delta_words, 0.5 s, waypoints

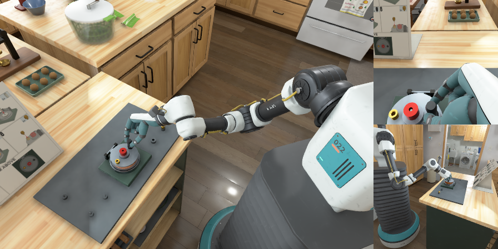R -154 694 485, -43 77 -48, -74 0 67, 5, tips 15 32 124, 16 59 125, 7 45 63, -10 43 56, -22 41 51. Camera 798, 4 77 63, 100 -6 0

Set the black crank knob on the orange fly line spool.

R down 8 close 5t502513496i502488496m500500500r500500500l500500500
